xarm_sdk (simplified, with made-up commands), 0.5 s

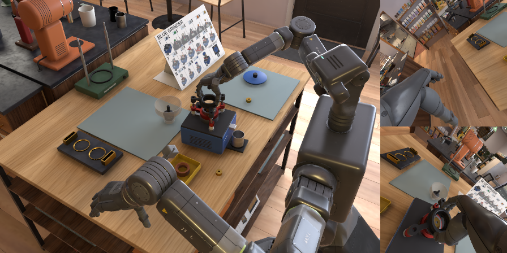R 492 -211 215, -1 -1 -100, 98 -18 0, 58, tips 15 11 124, 23 84 126, 6 84 125, -10 43 56, -22 42 51. L 398 487 408, 0 0 -100, -100 0 0, 96, tips 15 12 123, 21 -106 124, 4 -106 125, -13 -107 122, -28 -104 102. Base. Camera 27 858 1142, 34 -65 -68, -90 -44 -2
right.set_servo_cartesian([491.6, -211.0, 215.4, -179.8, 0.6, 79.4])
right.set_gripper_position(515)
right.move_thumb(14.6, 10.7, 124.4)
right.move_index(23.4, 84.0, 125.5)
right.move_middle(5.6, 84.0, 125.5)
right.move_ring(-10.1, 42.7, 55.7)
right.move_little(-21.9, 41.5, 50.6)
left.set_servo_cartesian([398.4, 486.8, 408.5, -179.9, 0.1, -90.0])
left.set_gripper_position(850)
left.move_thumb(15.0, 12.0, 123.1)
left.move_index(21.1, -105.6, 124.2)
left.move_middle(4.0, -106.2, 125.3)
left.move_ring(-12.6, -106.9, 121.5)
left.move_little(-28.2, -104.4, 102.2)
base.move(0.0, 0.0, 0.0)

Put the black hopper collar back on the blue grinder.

right.set_servo_cartesian([489.0, -209.8, 213.3, -179.8, 0.6, 79.3])
right.set_gripper_position(383)
right.move_thumb(17.0, 40.2, 118.4)
right.move_index(21.5, 68.8, 124.2)
right.move_middle(6.0, 69.0, 122.9)
right.move_ring(-10.6, 42.2, 55.8)
right.move_little(-21.5, 41.5, 50.5)
